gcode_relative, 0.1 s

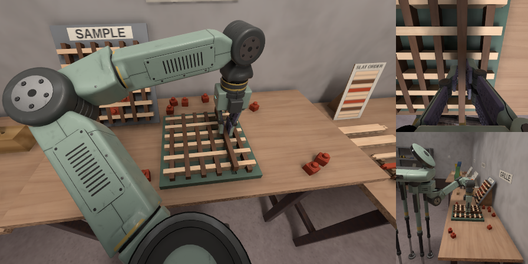R 561 -139 71, 0 0 -100, -1 -100 0, 13. Base. Head -7 47. Camera 235 -10 416, 68 -8 -73, -12 -99 0

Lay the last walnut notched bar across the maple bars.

G91 G1 X0.0 Y-0.1 Z-3.4 A0.0 B0.0 C0.0 S6.3
